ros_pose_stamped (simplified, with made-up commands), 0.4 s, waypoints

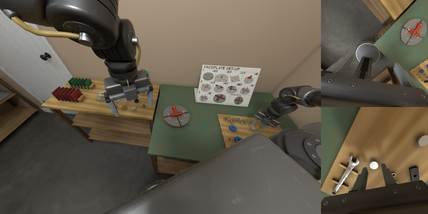R 205 -765 52, 0 0 -100, -96 -29 0, 37. L 384 -45 389, 0 0 -100, 0 -100 0, 110. Base. Camera 121 -31 674, 60 -26 -76, -40 -92 0
right_pose: {position: {x: 0.2052, y: -0.7649, z: 0.0523}, orientation: {x: -0.804, y: 0.594, z: -0.001, w: 0.000}}
right_gripper: {position: 0.0366}
left_pose: {position: {x: 0.3835, y: -0.0446, z: 0.3892}, orientation: {x: 1.000, y: 0.000, z: 0.000, w: 0.000}}
left_gripper: {position: 0.1100}
base: {forward: 0.0000, left: 0.0000, turn_left: 0.000}

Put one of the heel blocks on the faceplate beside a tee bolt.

right_pose: {position: {x: 0.2051, y: -0.7644, z: 0.0253}, orientation: {x: -0.804, y: 0.594, z: 0.000, w: 0.000}}
left_pose: {position: {x: 0.3841, y: -0.0449, z: 0.3888}, orientation: {x: 1.000, y: 0.000, z: 0.000, w: 0.000}}
